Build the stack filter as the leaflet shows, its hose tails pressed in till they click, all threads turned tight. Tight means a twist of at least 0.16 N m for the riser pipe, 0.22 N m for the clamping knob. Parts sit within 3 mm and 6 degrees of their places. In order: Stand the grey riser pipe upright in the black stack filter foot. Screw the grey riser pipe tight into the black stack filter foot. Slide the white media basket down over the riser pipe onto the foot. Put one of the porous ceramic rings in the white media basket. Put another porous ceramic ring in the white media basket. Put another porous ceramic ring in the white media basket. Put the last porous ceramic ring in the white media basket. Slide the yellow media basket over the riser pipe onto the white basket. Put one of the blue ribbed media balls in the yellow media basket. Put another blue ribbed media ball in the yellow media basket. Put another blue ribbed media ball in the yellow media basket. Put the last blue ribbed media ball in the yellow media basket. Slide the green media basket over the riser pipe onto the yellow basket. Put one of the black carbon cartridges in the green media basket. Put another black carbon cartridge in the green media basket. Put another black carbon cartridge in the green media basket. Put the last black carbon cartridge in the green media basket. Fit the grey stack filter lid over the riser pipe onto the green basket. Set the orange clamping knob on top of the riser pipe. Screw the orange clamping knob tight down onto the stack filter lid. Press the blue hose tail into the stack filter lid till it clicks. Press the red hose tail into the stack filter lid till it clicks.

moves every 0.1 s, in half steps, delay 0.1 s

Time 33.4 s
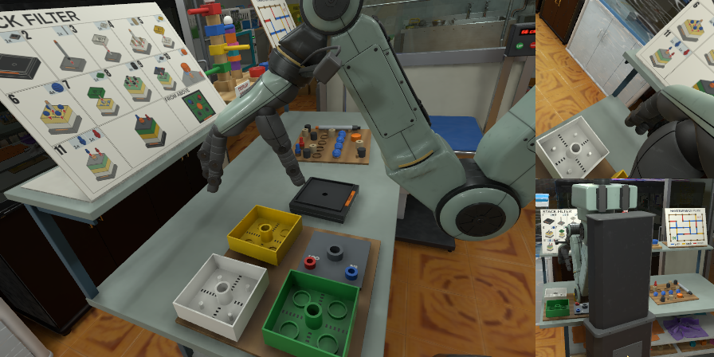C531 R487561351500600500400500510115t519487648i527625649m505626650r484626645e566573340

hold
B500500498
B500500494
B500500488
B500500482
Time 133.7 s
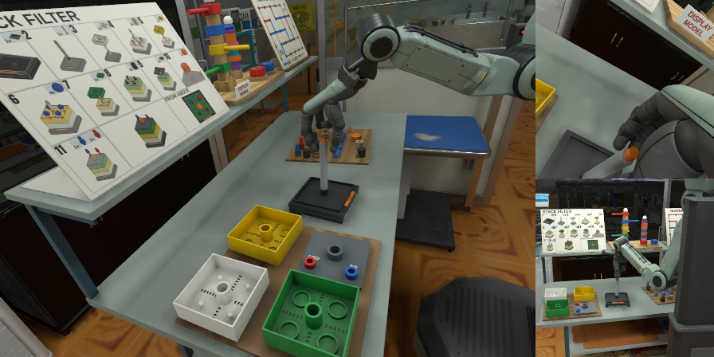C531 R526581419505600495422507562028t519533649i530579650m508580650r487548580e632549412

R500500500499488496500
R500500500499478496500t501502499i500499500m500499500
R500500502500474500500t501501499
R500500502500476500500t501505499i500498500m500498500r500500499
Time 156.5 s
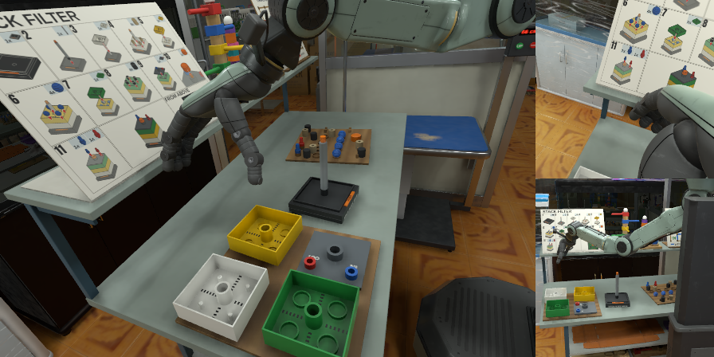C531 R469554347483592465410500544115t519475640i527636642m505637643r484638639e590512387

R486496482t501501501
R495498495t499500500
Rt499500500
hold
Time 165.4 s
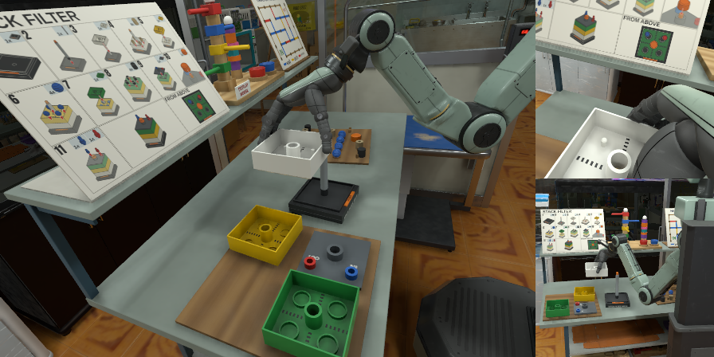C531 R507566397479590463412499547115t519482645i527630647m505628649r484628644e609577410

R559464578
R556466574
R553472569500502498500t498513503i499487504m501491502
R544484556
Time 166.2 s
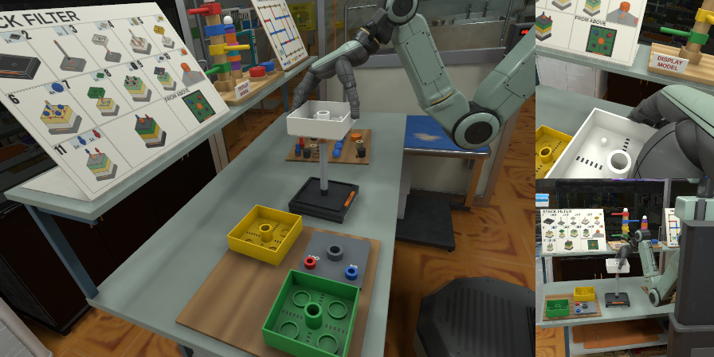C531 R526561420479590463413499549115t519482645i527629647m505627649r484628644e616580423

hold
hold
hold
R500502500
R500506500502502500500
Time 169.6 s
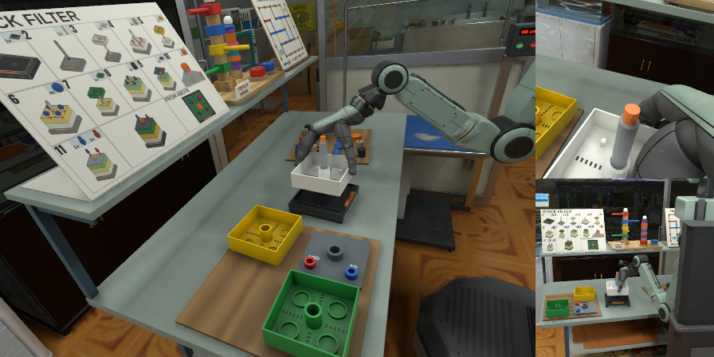C531 R525600420479591464413500550115t520481645i527630647m505627649r484627645e640591419

R500538500
R502530500
R500522500
R500516500
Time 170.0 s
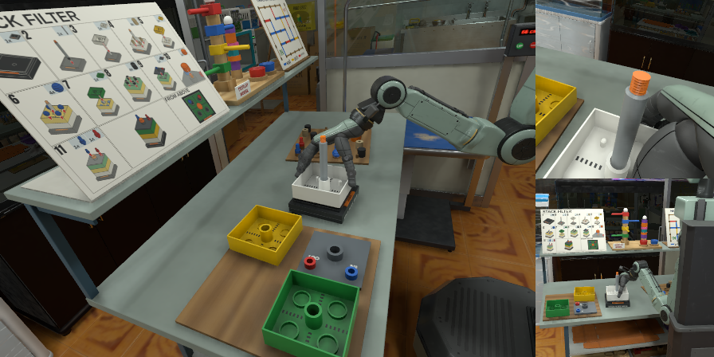C531 R525607420479591464413500550115t520481645i527630647m505627649r484627645e643592418

R500508500
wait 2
Rt497507502i500494502m501496501r500497501
Rt501500500i500499500m500500501r500500501
Rt500499500i500501500m500501500r500501500
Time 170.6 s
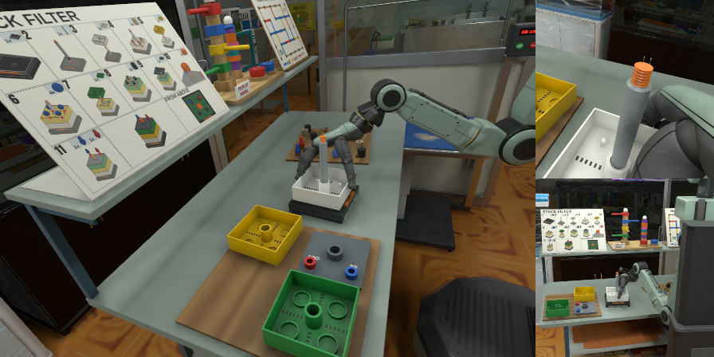C531 R525608420479591464414500550115t520481645i527630647m505627649r484627645e644592418

Rm500501499r500501499
Rt499500499i500501499
Rt499500499i500501499m500501498r500501499
Rt499497496i500505496m500505496r500505497
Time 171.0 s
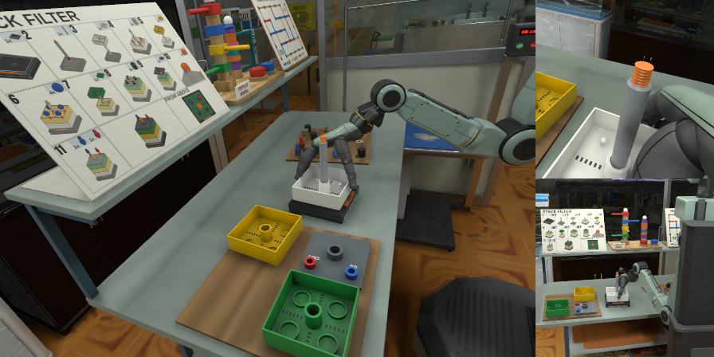C531 R525608420479591464414500550115t521479644i527631646m505629648r484629644e644592418

Rt497494495i500507495m500508495r500508495
Rt499496497i500505497
Rt500499500i500502499
R500490500t503502501
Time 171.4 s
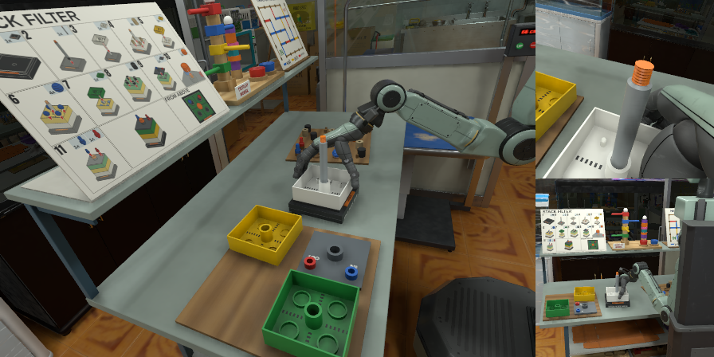C531 R525608420479591464414500550115t519474640i527638642m505636644r484636639e644592418

R500474500t502502501i500499500
R500454502502500500500t500501500
R501436506502498500500
R502424512504498501500
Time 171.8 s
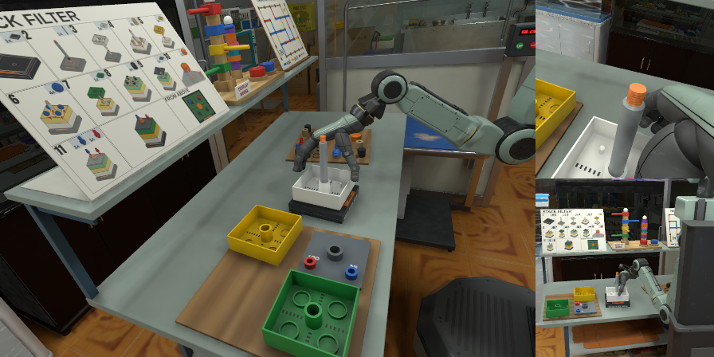C531 R526599421479591465413499550115t520476641i527637642m505637644r484637639e640591419

R506420519506498501500
R506418527511496502500
R508418537513494503500
R511422545515494503500
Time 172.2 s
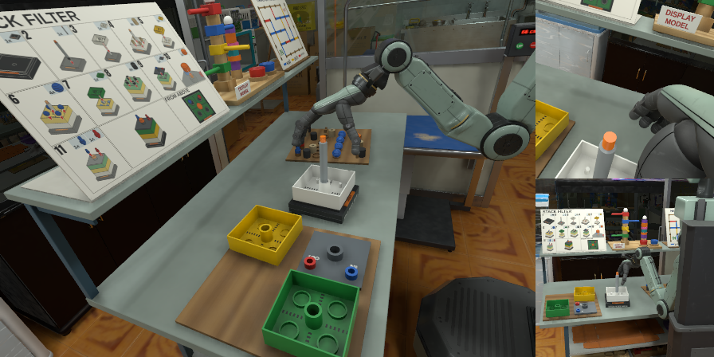C531 R527583426478593470412495548115t520476641i527637642m505637643r484637639e634589420

R512422551517492505500
R511428551517492505500
R511440543515494505500
R508458531511494504500
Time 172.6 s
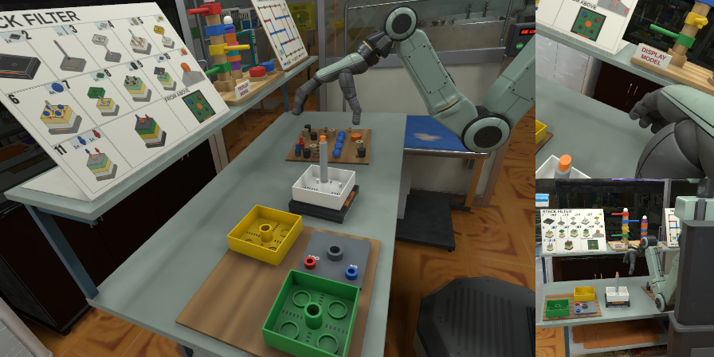C531 R529567437476595481410486542115t520476641i527637642m505637643r484637639e625585425

R504472522507496503500
R502484512504498501500
hold
hold
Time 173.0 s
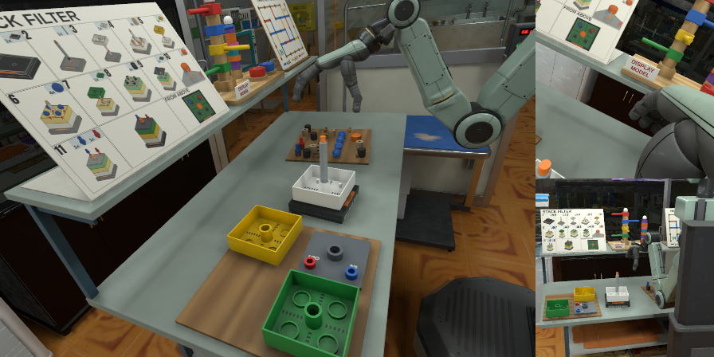C531 R530562441475596485410483539115t520476641i527637642m505637643r484637639e622583428

hold
Ri500499501m500499500
Rt500502502i498497502m500480502r500490502
Rt500506505i495493505m500440488r500453500
Rt500511506i493490505m502427464r501424475
Rt500511505i495491504m503443449r502427449
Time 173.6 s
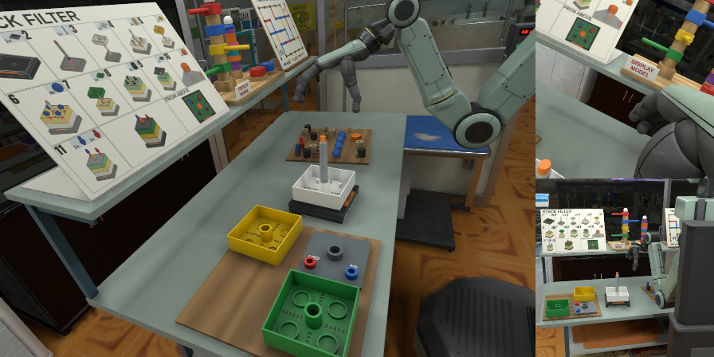C531 R530562441475596485410483539115t520478643i525634644m505611644r484621642e622583428

Rt500506502m503474460r502459448
hold
Rm500497493
Rm500499497r501500493
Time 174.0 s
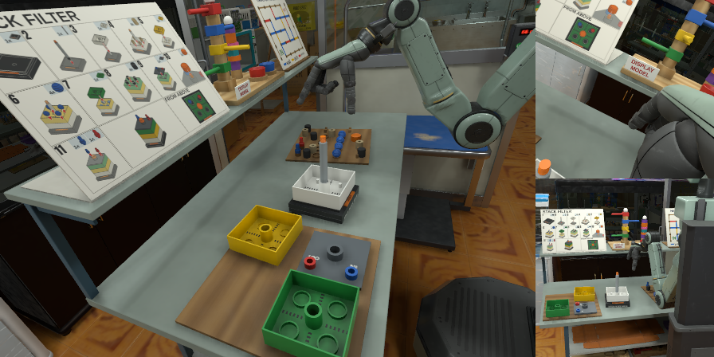C531 R530562441475596485410483539083t520487647i520625648m508553593r486548587e622583428

R500506508502500498500t500508501i499497501r500501494
R499518523505500495500t500512501i499493501
R497532544509500494500t500514501i500490501
R495548564514500489500t500512500i500490500
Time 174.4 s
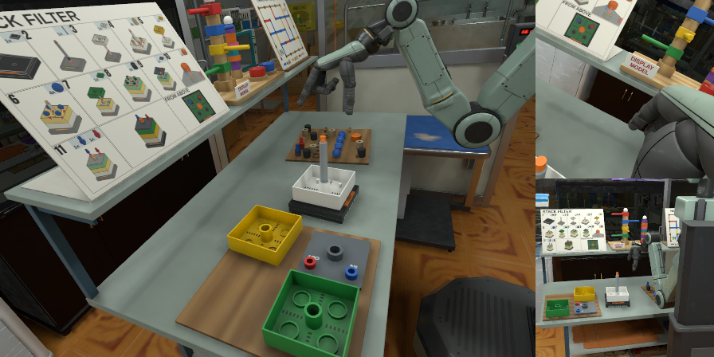C531 R530564443477596486409484539074t520494648i519622649m508552590r486549580e622583429

R493558577518500486500t500511500i500491500
R492560581520500486500t500511500i500490500
R493562583520502486500t500511500i500490500
R494562581520502486500t500511500i500489500
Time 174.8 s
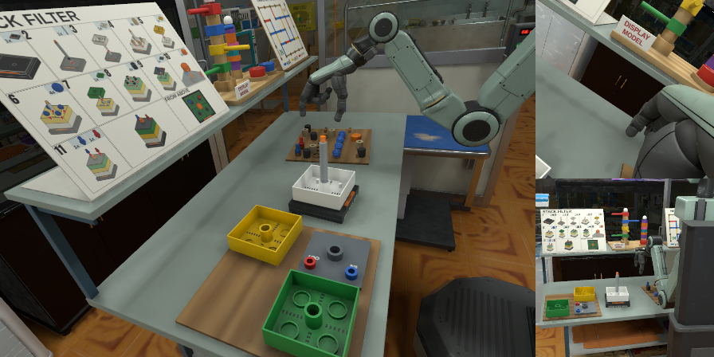C531 R530577462488599499408489537050t520511649i520607650m508552590r486549580e624583433

R494562581520502486500t500511500i500489500
R495562583520502486500t500509500i500489500
R495564583520502488500t500508500i500489500
R494564581522502487500t500507500i500489500
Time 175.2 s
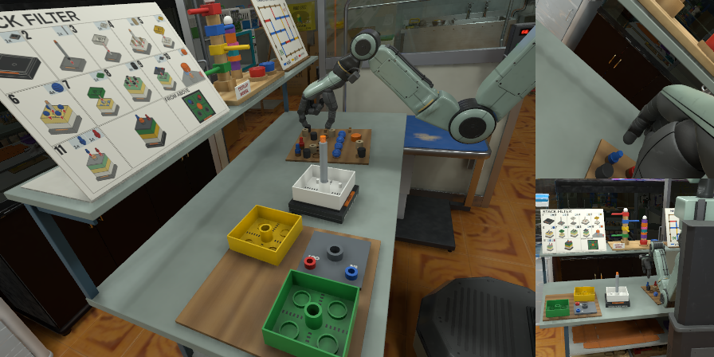C531 R529589478498599511407494537032t520522649i520595650m508552590r486549580e624583435

R493560577520502488500t500501500i500497500m500500499
R494552569518502488500t500497500m500501500
R497540554514502491500t499500500i500499500m500500501
R497526533509502494500t500502500i500497500m500500501
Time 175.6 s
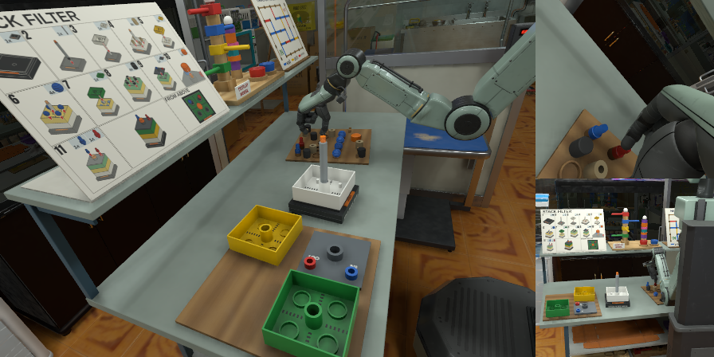C531 R529603497510596525407500538026t520525649i520588650m508553589r486549580e623581439

R497514517t501510499i501490499m500500497r500500497
Rt500502500i499499500m500500499r501500500
R500500500502500502500t500502500i500498500
Rt499497501i499502501m500500502r500500502
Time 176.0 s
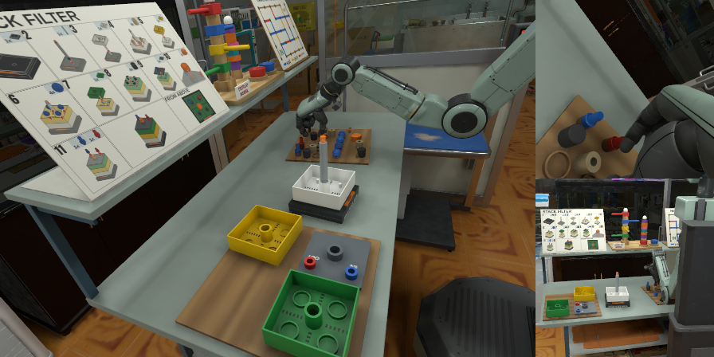C531 R528606501512595528408500538017t520531648i520581649m508553588r486549578e622581440

hold
Rt500499500
hold
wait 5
R496514493t500501500i500498500
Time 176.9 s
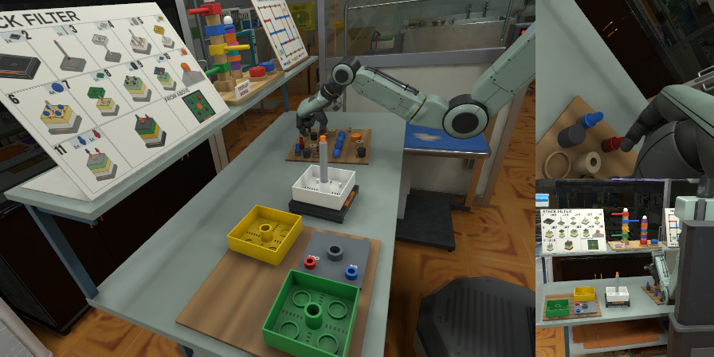C531 R528606501511595528408500538020t519529649i520584650m508552589r486549580e623581439

R495528487
R495536487
R496536493
R499530496
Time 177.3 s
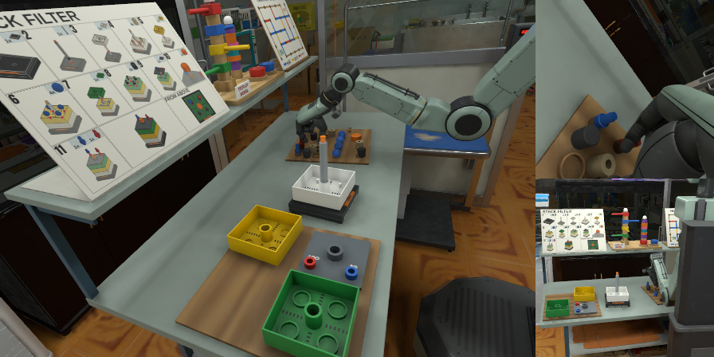C531 R527613498512595528408500538019t520530649i520582650m508552590r486549580e624582437

R500524500
R500514500
hold
hold
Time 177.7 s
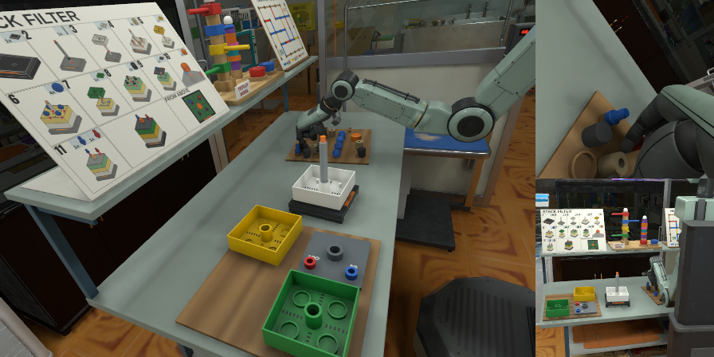C531 R527617498511595528408500538019t520530649i520582650m508552590r486549580e625583437

Rt500501500i501496500
Rt500505500i501493500
Ri501493500
Rt500505500i501493500
Rt500504500i501493500
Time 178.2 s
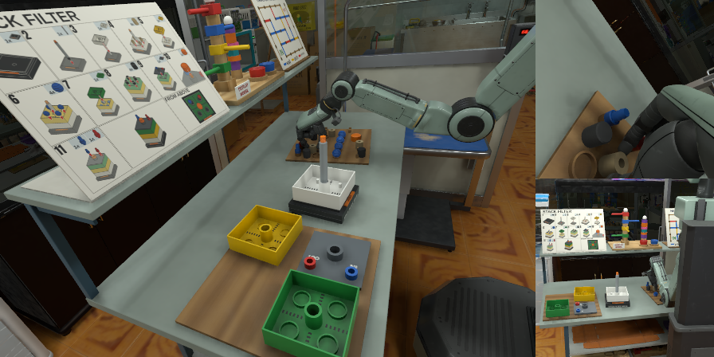C531 R527617498511595528408500538012t520533649i521576651m508553590r486549580e625583437

Rt500501500i500497499
Rt500505499i500494498m500500498r500500498
Rt501508498i501493497m500499496r500500496
hold
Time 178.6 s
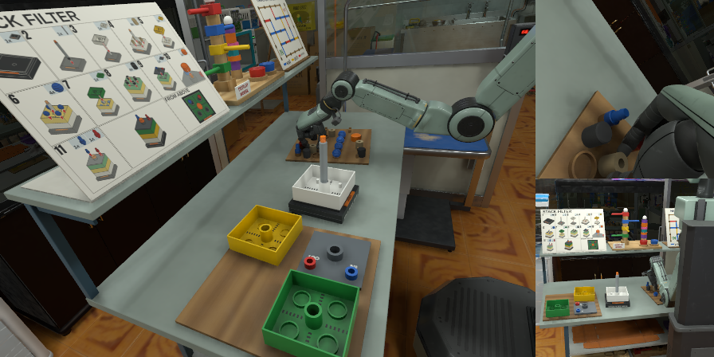C531 R527616498511595528408500538010t520534649i521573650m508553589r486549579e625583437

Rt500509498i501492498m500500496r500500496
Ri501491498m500500496r500500497
Rm500500496r500500497
Rt501509498m500500496r500501497
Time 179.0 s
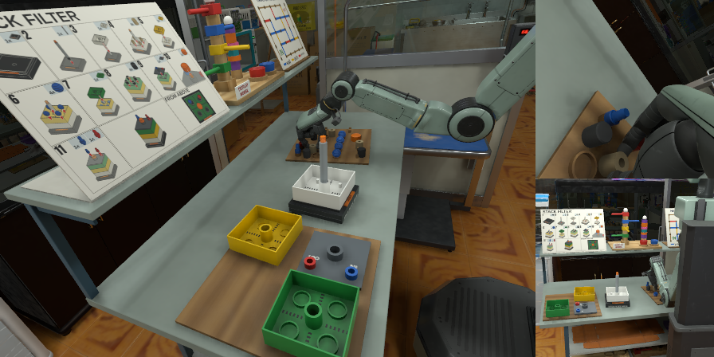C531 R527617498511595528408500538009t519535649i521573650m508552584r486549575e625583437

R500496500
R502480500502500502500m500500496r500501497
R502462498503500505500
R501444485504498507500m500500497r500501497
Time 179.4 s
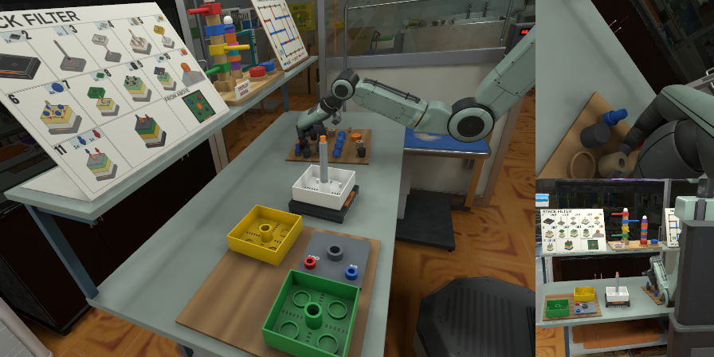C531 R527615498511595529408499538009t519535649i521573650m508552580r486550571e625583437

R502434471504494509500
R503434446504490507500m500501498r500501498
R503440426501484504500
R503444414501482504500
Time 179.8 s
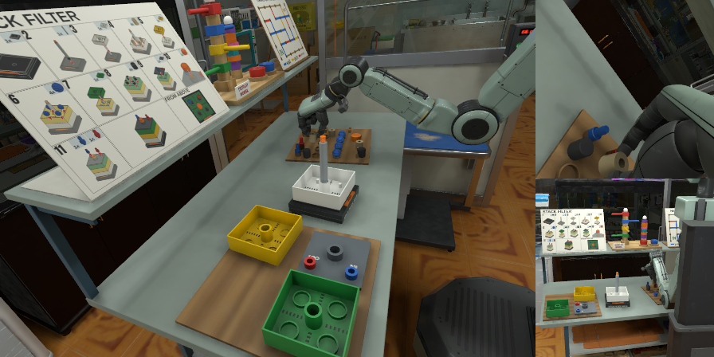C531 R527600490502595533406491532009t519535649i521573650m508553576r486551568e627585433

R501446408501482504500
R503446407498480502500
R503446407498480502500
R501446408498480502500
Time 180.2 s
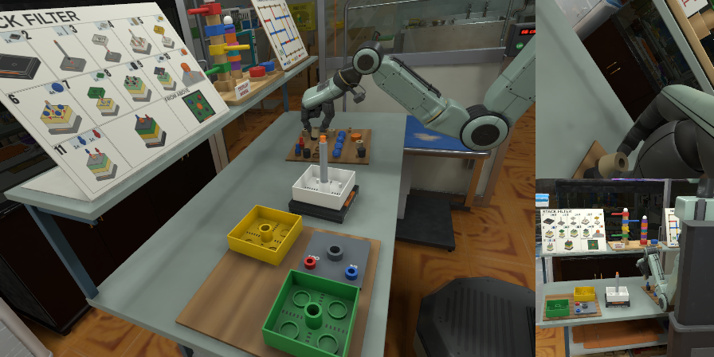C531 R528589472495594533403488520009t519535649i521573650m508553576r486551568e628586429

R501446408498480502500
R501446408498480502500
R503446407498480502500
R504446409498480502500
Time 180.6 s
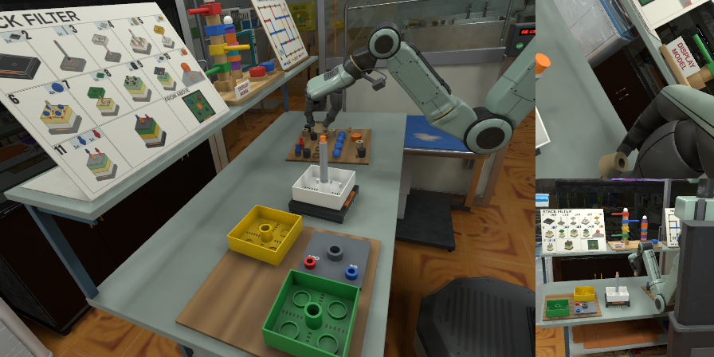C531 R528577452488594532401486506009t519535649i521573650m508553576r486551568e626586424

R502446410498480502500
R499444408498480502500
R501448408496480503500
R501458408496482501500
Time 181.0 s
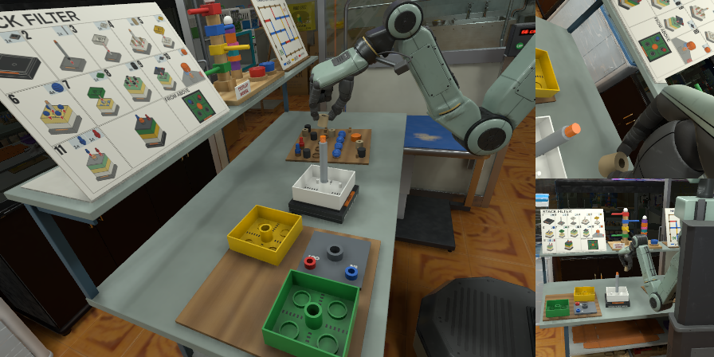C531 R528565432481594530402483491009t519535649i521573650m508553576r486551568e621583418

R501476414498482498500
R500502429498484498500
R501532445497488495500
R499562465498492492500t502509498i501492498m500501500
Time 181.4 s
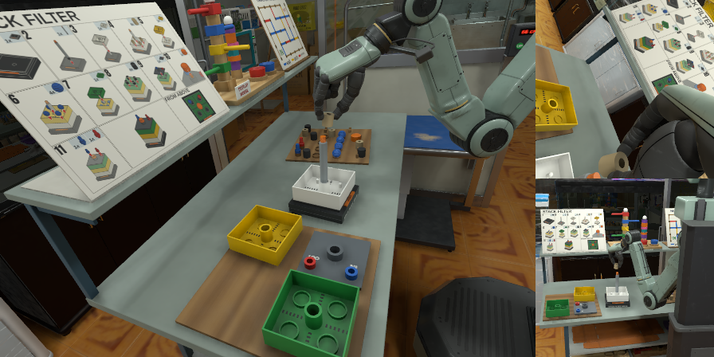C531 R527560414477594526404483478009t519535649i521573650m508553576r486551568e617581412

R498580480498496490500
R498588492498498490500
R498588498498498490500
R498588500500500490500
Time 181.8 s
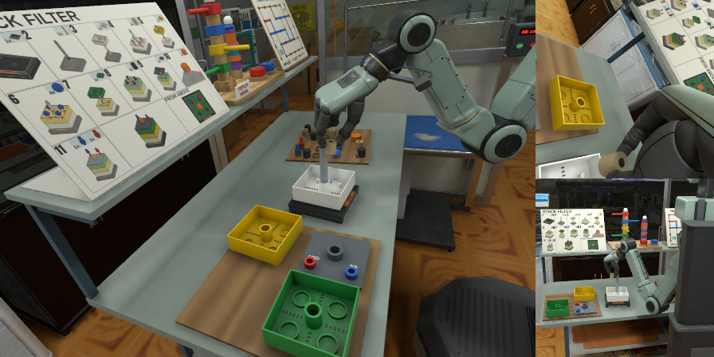C531 R527579408484596524404490475010t520535649i521573651m508554576r486551568e626586412

R500586500500500490500
R500582500500500492500
R498572500499500494500
R500552500499500496500
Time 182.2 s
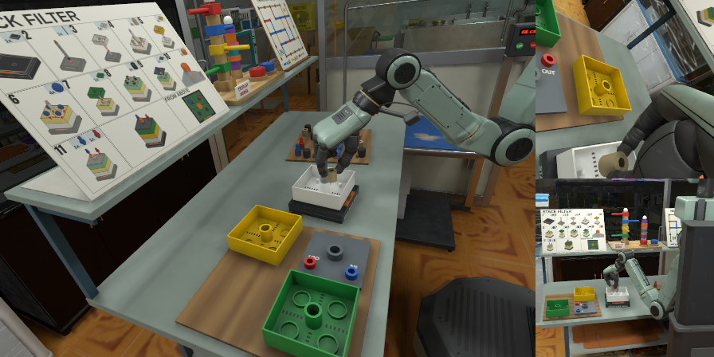C531 R527597408492597524403498475010t520535649i521573651m508554576r486551568e633589412

R500532500499500496500
R500514500
hold
hold
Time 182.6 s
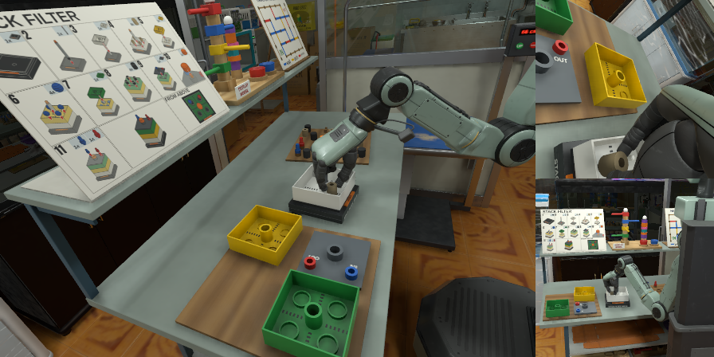C531 R527604408494597523403500475010t520535649i521573651m508554576r486551568e634589412

R502506500
R502512498
R500514498
R500510500
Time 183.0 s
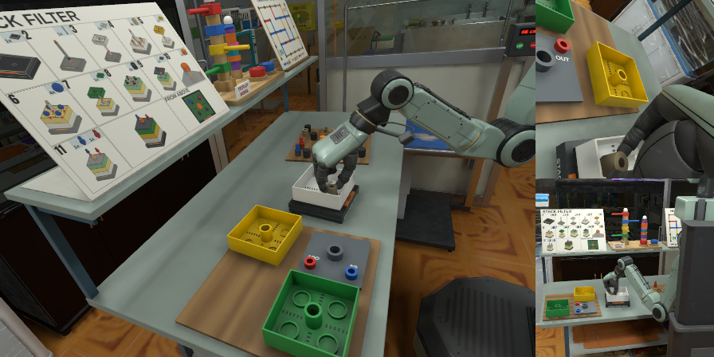C531 R527605408494597523403500475010t520535649i521573651m508554576r486551568e634590412

R500506500
R500502500
hold
hold
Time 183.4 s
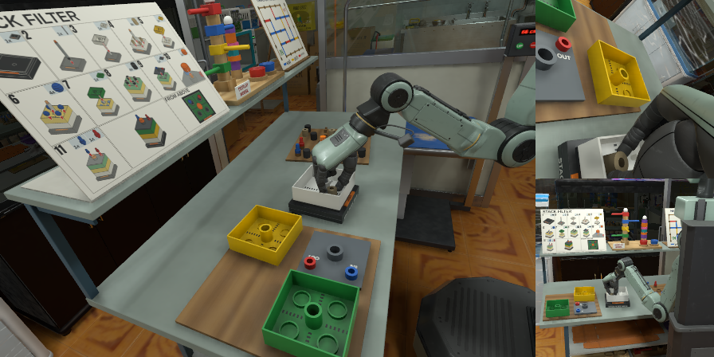C531 R527606408494597523403500475010t520535649i521573651m508554576r486551568e635590412

Rt501504499i501496499
Rt500501500i500500501
Rt500499500i500501500
hold
Rt500499500i500501499
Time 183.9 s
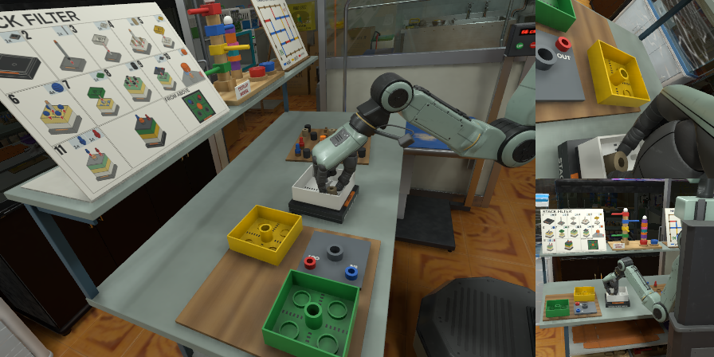C531 R527606408494597523403500475012t520534649i521575651m508554576r486551568e635590412

Rt500499500
Rt500495500i499506500m500500501r500500501
Rt500494500i499509500m500501504r500498505
Rt500494499i499510499m500498508r500497508
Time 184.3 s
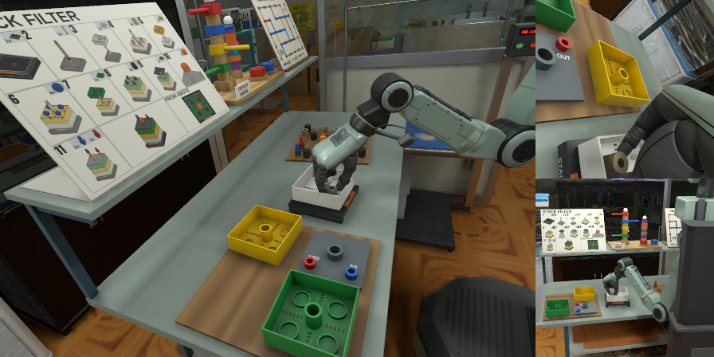C531 R527606408494597523403500475015t520532649i521576650m508554576r486551568e635590412

Rt500495499m500496507r500498508
Rt500495500i499507500m499499507r500499506
Rt500498501i499505501m499500507r500500505
Rt501500501i500503501m500501505r500500503
